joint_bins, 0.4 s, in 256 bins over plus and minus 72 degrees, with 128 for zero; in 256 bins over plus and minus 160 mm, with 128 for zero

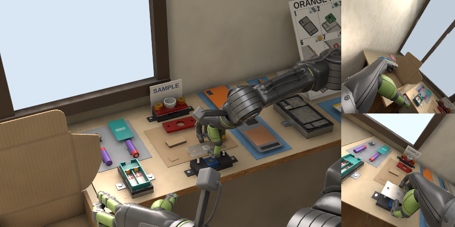R joints 89 17 -88 102 50 -93 106, 514 7 44, 7 15 -99, 94 -34 2, 23, tips 16 21 107, 17 73 107, 7 44 64, -10 42 58, -22 42 52. L joints -18 53 94 142 89 -90 88, 275 405 290, 76 -53 -38, -60 -79 -9, 96, tips 15 12 123, 21 -106 124, 4 -106 125, -13 -107 122, -28 -104 102. Torso joints 273. Base. Camera -271 795 900, 63 -54 -56, -67 -74 -4

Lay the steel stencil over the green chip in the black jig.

127 128 128 133 127 125 132 22 128 128 128 128 128 128 128 128 128 128 128 128 128 128 128 128 128 128 128 128 128 128 255 128 128 128 128 128 128 128 128 128 128 128 128 128 128 128 128 128 128 128
